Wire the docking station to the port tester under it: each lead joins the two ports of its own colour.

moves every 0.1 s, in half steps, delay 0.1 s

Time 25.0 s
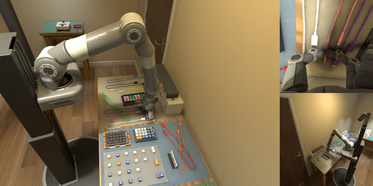C543 R528728441498600506461493592000t500487657i530625657m500510661r470625657e498567419

R497482501500500500500t500503499i500496504m500494497r500496504
R496464500t500503499i500496504r500496504
R491448499i500495504m500494497r500495504e477454499
R488430497t500504498i500497502m500493496r500497502e465440495
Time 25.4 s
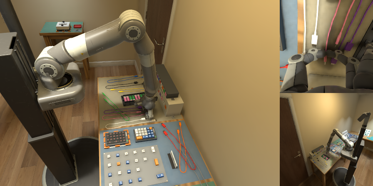C543 R527724441498600506461493592000t500487657i530621660m500508660r470621660e496563419

R484416495t500505498i500498501m500492496r500498501e456430487
R475410494500504500500t500505497i500501499m500491495r500501499e447424486
R468410494500510500500t500506497m500490495e442424487
R466414498501512503500m500489494e440430490
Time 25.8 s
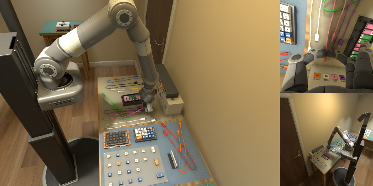C543 R523706440498600506462494592000t500487658i530612668m500508660r470612668e487548416

R472430506501512503500t500507496m500489493e449446498
R503478533499512502500t500508496i500505496m500488493r500505496
R535528560499512502500m500487492
R550552574499512502500t500509495m500486492
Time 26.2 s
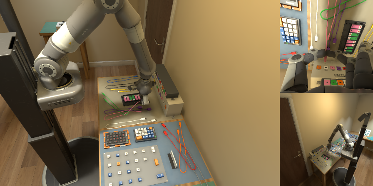C543 R519692443499600507471493595000t500487658i530612668m500508660r470612668e477537417

R549550571500510500500m500485491
R547540560501506498500
R548536547t500510494i500504497m500484490r500504497
R547536534t500511494m500483489
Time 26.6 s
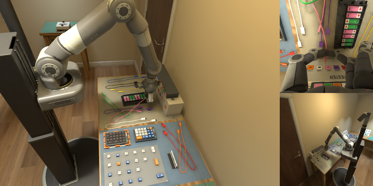C543 R529703458498600506478493597000t500487658i530612667m500508660r470612667e486549428

R541536526
R528530515t500512493i500502498m500482488r500502498
R517524506t500512492m500481487
R509512501
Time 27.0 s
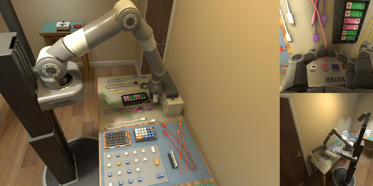C543 R538711464498600506478493597000t500488658i530613667m500508661r470613667e492559432

R503504499500500500500t500513492i500503497m500479486r500503498
hold
Rt500514491i500504497m500478485
Rm500477484
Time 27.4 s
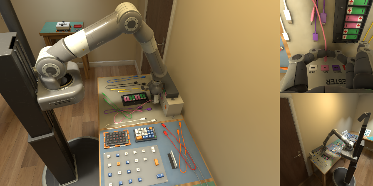C543 R539712465498600506478493597000t500488658i530609670m500508661r470612668e493561433

Rt500515490m500476483
Ri500503498r500498501
Rt500513492i500500499m500480487r500495503
Rt500511493i500499500m500483489r500495503
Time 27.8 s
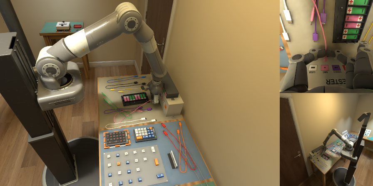C543 R539712465499600507478493597000t500488658i530609670m500508661r470613667e493561433

Rr500493504
Rr500493504
R506500502497502498500r500493504
R514502504493502496500r500494503
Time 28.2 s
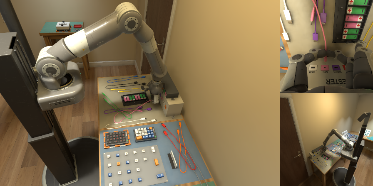C543 R539712465499600507478493597000t500488658i530602674m500508661r470605672e493561433

R516502508492502495500
R516502505490502494500r500496502
R512504503494502494500r500496502
R510504504498502496500
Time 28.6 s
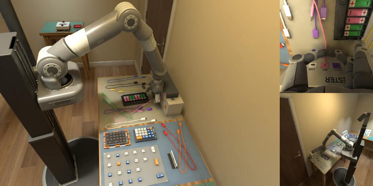C543 R542713466503600500479500598000t500488658i530602674m500508661r470599675e491562440

R509504501
R509504501
R506506502
R506504502
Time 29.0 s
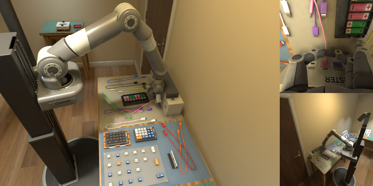C543 R544714466504600499480501598000t500488658i530602674m500508661r470596676e491564441

R504502500
hold
Rt500513492m500480487r500499500
Rt500515491m500477484
Rt500517489m500474481
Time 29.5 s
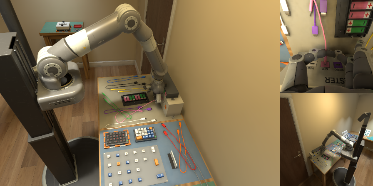C543 R545714466504600499480501598000t500488659i530602674m500508661r470595676e492564441

Rt500518487m500471478
R503500499t500521484m500467473
R507500500
R511498502
R513494501501496498500
R515490502500494496500
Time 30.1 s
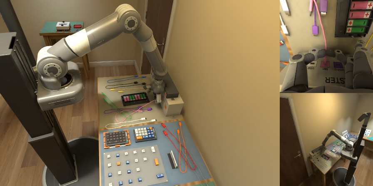C543 R545714466504600499480501598000t500488659i530602674m500508661r470595676e492565441

R517486503500492496500
R518484505502492494500
R521484504503492492500
R523484505502492494500
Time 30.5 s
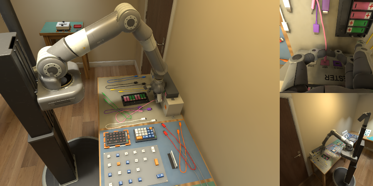C543 R546713466506600500476502597000t500488659i530602674m500508661r470595676e491563441

R529484507
R536484511
R537484509
Rt500523483i500506496m500466472
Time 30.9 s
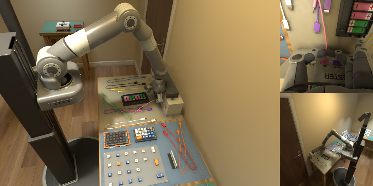C543 R547713466506600500473502596000t500488659i530602674m500508661r470595676e491564440

hold
hold
R513494501500500496500t500520484i500503498m500469475r500503499
R504494500501500498500t500511491i500513491m500483486r500514492
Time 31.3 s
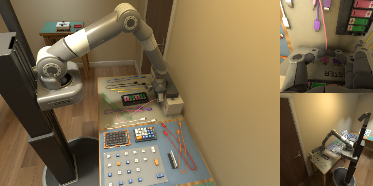C543 R548712467507600500473502596000t500488660i530603674m500508662r470595676e492564440

R498480499t500499497i500521485m500500496r500524485
R488464497t500495498i500518487m500507498r500521486
R458450492t500495498m500507498r500514490
R428452483502502501500i500505496m500506501r500509493
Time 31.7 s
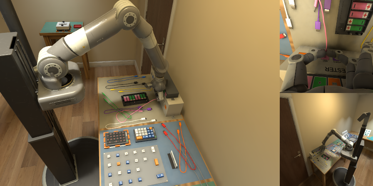C543 R546707466507600501473501596002t500486658i530619662m500511659r470618662e490560439

R430474461511514509500t500498500i500505496
R443496440519526515500e504474415
R461506438520526513500e511488412
R474506455518520509500e512498420
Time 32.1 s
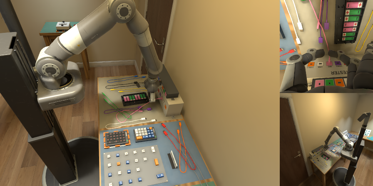C543 R532702456502600509486491599009t500483658i530624658m500515660r470624657e486549429

R486502477510512506500
hold
hold
hold
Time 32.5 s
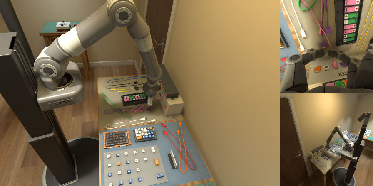C543 R529703452499599516493484599009t500483658i530625657m500515660r470624657e487548418

hold
R499518490500484500500
R496538483500468500500
R496560483502468501500
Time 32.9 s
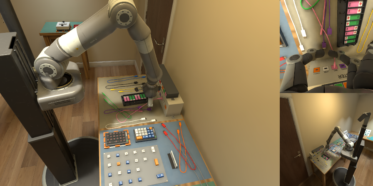C543 R529705451498599515485485598009t500483658i530625657m500515660r470625657e488550417

R498572489500476500500
R498576496500486500500
R496570502500496500500
R495546511
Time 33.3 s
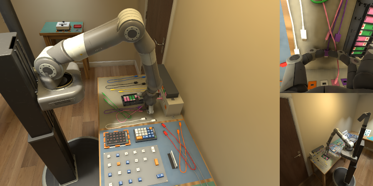C543 R528721449494599515470484594009t500483658i530625657m500515660r470625657e496562415

R495524518
R496516514
R497516505
R498510499
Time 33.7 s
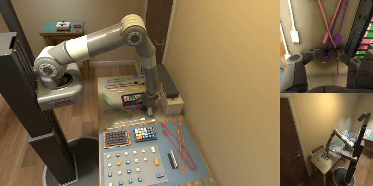C543 R528727452495599515470484594008t500483657i530625657m500515660r470625657e499568418

hold
Rt500499502
Rt500498502
Rt500498503
hold
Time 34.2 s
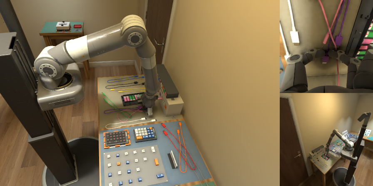C543 R528727452495599515470484594008t500484656i530625657m500515660r470625657e499569418

Rt500502502m500496500
Rt500503501m500495500
Rt500503501
Rt500503501m500501500
R498506503t500503501m500501500
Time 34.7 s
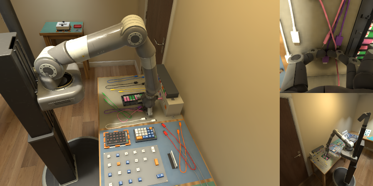C543 R528727452495599515470484594001t500486657i530625657m500511660r470625657e499569418

Rt500503501
Rt500503501
Rt500503501
Rt500503501
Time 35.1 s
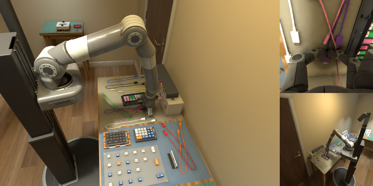C543 R528728452495599515470484594000t500490657i530625657m500512660r470625657e499569418

Rt500500501
R498502503t500501500i500498502m500495498r500498502
R498492503i500496503r500496503
R497474501t500501499
R498444499t500502499i500497502m500495498r500497503
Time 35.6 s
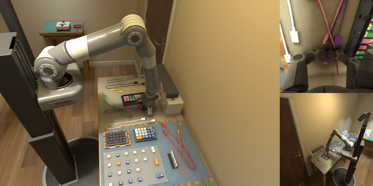C543 R527726452495599515470484594000t500490657i530622660m500511659r470621660e499568418

R500420504i500495504m500494497r500496504
R496412528494506498500t500503498i500494504r500493505
R494420558489510498500t500504498i500494505m500493497r500497502
R503448582489512498500i500495504r500499501
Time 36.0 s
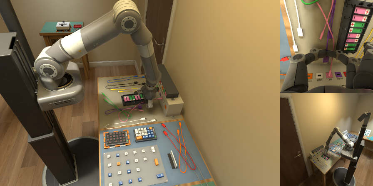C543 R527709456497599513473487595000t500490657i530616664m500511660r470615665e492555419

R519478586489510498500t500502499i500498502m500496498r500498501
R537510568493506500500i500501499m500496498r500498501
R549532550i500503498r500501499
R542540527i500503498
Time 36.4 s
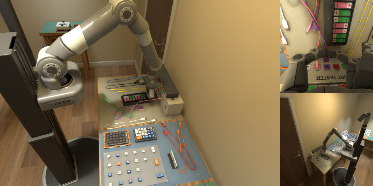C543 R532707472498600507479493597000t500490658i530614666m500510660r470614665e487554437

R529534511i500502498
R514518504i500501499
hold
R500500500
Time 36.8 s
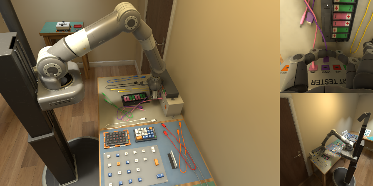C543 R538712475498600507479493597000t500490658i530616664m500510660r470617664e491563440

Ri500499501r500499501
hold
Ri500498501r500498501
Rr500499500
Ri500499501r500499500
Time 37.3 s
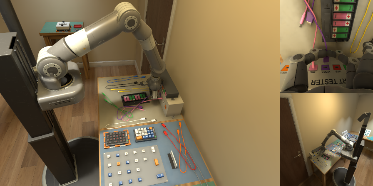C543 R537713475498600507479493597000t500490658i530615665m500510660r470615665e491563440

hold
R504498500497500498500
R512498500492502495500
R514496504490502494500t500503498r500500501
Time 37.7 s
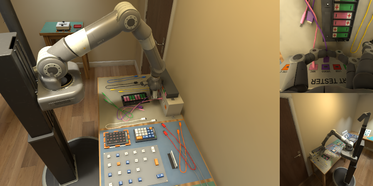C543 R538712475499600505479495598000t500490658i530615665m500510660r470614665e491562441

R513498506492500495500m500495497
R512500503493500496500i500499501r500498502e487504532
R512502500495500497500t500504498i500498501m500494497r500499501
R508502503m500493496
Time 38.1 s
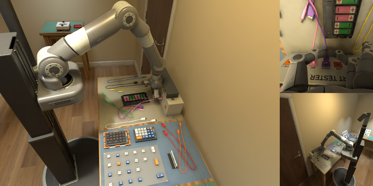C543 R541712476503600499479501598000t500490658i530614666m500510660r470614666e488563448

R506504502t500505497i500498501
R507506500i500496503m500491495r500500499
R509506501t500506497i500495503r500499500
Rt500504497m500493496r500499500
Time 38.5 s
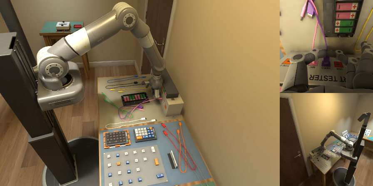C543 R543713476503600499479502598000t500490658i530610668m500510660r470614666e488565449

Rt500503498i500500499m500495497r500496503
Ri500504497m500495498r500499501
Ri500506496r500501499
Ri500506496r500504497
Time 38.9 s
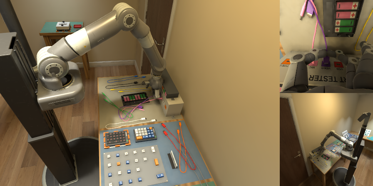C543 R543714476503600499479502598000t500490658i530610668m500510660r470612667e488565449

Ri500505497r500504497
R504498500i500504498r500504497
R507494500i500503498
R507490500
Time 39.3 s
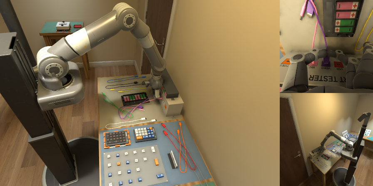C543 R543713476503600499479502598000t500490658i530617663m500510660r470616664e488565449

R509490501501500498500
R511494505500496496500
R511496505502492494500t500504497i500499501m500493496r500499501
R510496504502490494500
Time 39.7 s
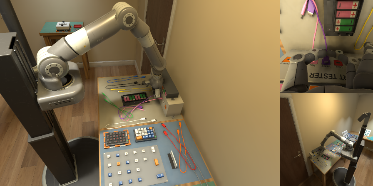C543 R543712476505600499477502597000t500489658i530617663m500510660r470617663e488564449

R514496504502492494500t500506497i500498502m500492495r500498502
R517496506502494494500
R525496509t500507496i500498501m500490494r500498501
R532494509i500499500r500499500
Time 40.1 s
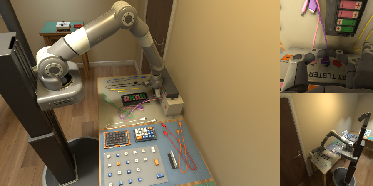C543 R544712476508600500473502596000t500489658i530616665m500510660r470615665e488564449

Rt500508495i500499500m500489493r500499500
Ri500498501m500488493r500498501
hold
R531494508t500509494i500498502m500487492r500498502
R532494509
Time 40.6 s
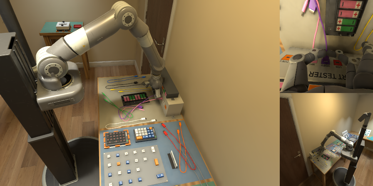C543 R544712476508600500474502596000t500489658i530613666m500510660r470613666e488564449

R536492511t500510494i500498502m500485491r500498502
R535492512
R530492512t500511493i500498501m500484490r500498501
hold
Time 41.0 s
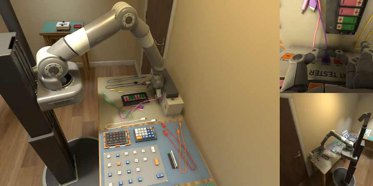C543 R545712476508600500474502596000t500489658i530611668m500510660r470611668e488564448

Rt500512493i500499501m500483489r500499501
Rt500512492i500498501m500482488r500498501
R527494510
R521494508t500508495i500502498m500487492r500502498
R511496505500498500500t500500498i500512492m500497497r500512492
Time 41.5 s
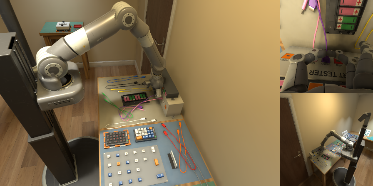C543 R545712476508600500474502596000t500489658i530608670m500510660r470608670e488564449

R503496502t500494500i500514489m500504500r500515489
R498492499500500500500t500493500i500512490m500505500r500512490
R492474497t500493500i500505495m500506501
R482458495t500496500i500505496m500503500r500505496
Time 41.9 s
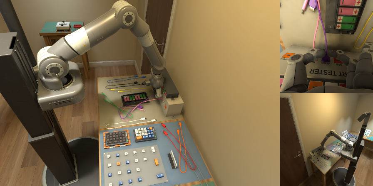C543 R545709476508600500474502597008t500483658i530619662m500515660r470620661e487561448

R459456490t500499500m500501500
R438464478499498502500
R452480446498496503500t500501500i500504496
R475494416500492504500
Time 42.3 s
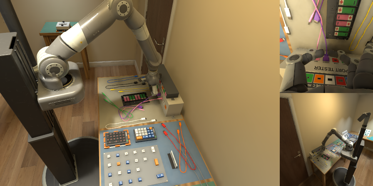C543 R535702472508600500473502596010t500482658i530622659m500516660r470623659e482552446

R493502399501490506500
R501502394500490507500i500504496
R500502396498490506500
R500504398500492504500
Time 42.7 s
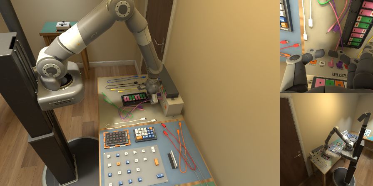C543 R534702450504600500466501594009t500483658i530622660m500516660r470623659e484548432

R501504401500492504500
R503504409500492504500
R499502433500494504500
R499502457
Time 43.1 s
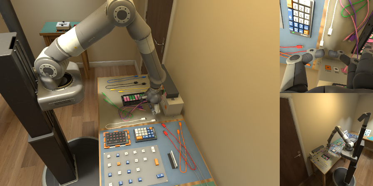C543 R534703429501600500460500592009t500483658i530622660m500516660r470623659e487548416

R501500479499498502500
R502500494
hold
hold
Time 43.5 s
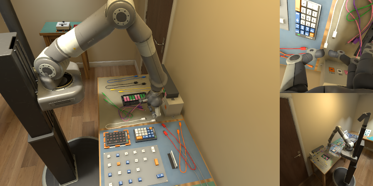C543 R534703425500600500458500591009t500483658i530622660m500516660r470623659e487548412

hold
R499522502
R498546503
R498568503i500503497
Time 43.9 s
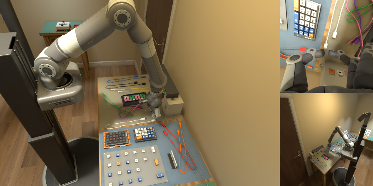C543 R534706425500600500459500591009t500483658i530622660m500516660r470623659e488549412

R501578503
R500576500i500504496
R500566500
R497546501
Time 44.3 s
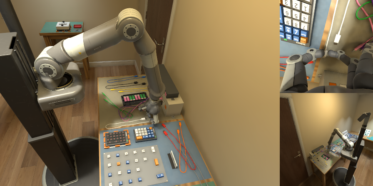C543 R534723426499600500459500591009t500483658i530621660m500516660r470623659e496561414

R500526500
R500510500
R500502500i500502498
Ri500505495
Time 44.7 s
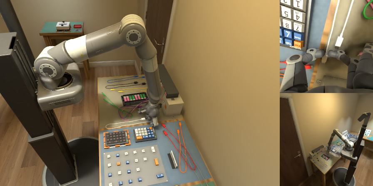C543 R534728426500600500458500591009t500483658i530621660m500515660r470623659e499567415

Ri500503497
Rm500499501
Ri500504496
hold
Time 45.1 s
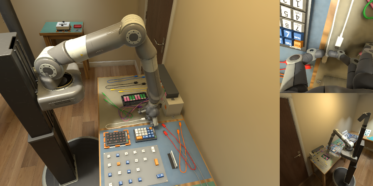C543 R534728426500600500458500591009t500483658i530621660m500515660r470623659e499567415

Ri500505495
Ri500506494m500499500
R499502497t500505500i500504496m500495500
hold
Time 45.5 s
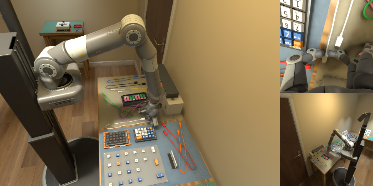C543 R534728426500600500458500591008t500483658i530621660m500515660r470623659e499567415

Rm500495500
Rt500504500m500495500
Rt500504500
Rt500499500i500504497m500499500
